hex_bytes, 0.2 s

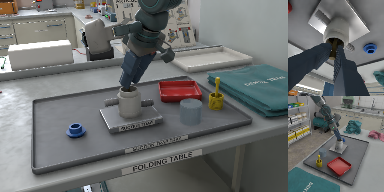R -53 257 683, -35 89 31, -66 0 -75, 11. Base. Camera 379, -1 40 92, 100 3 0

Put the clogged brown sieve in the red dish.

7E68057D2800800800FFF800800800
